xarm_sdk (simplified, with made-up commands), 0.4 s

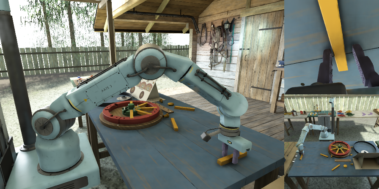R 621 -294 22, 0 0 -100, -4 -100 0, 33. Base. Camera 96 -670 413, 42 87 -25, 90 -44 -3
arm.set_servo_cartesian([620.6, -294.2, 22.0, 179.9, 0.1, -2.2])
arm.set_gripper_position(388)
base.move(0.0, 0.0, 0.0)

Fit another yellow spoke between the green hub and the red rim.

arm.set_servo_cartesian([620.0, -295.4, 18.4, 180.0, 0.0, -2.1])
arm.set_gripper_position(0)
